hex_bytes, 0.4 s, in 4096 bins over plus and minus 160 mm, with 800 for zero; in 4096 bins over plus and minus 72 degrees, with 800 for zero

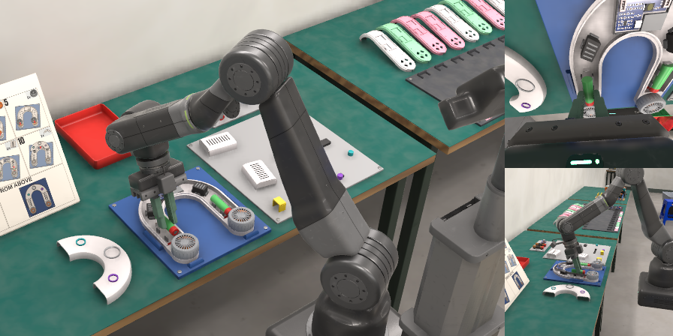R -112 1209 1323, 22 94 -27, 78 0 62, 17. Base. Camera 1259, 4 62 78, 100 -6 0

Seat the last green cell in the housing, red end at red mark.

8568008DB800800800E68800800800
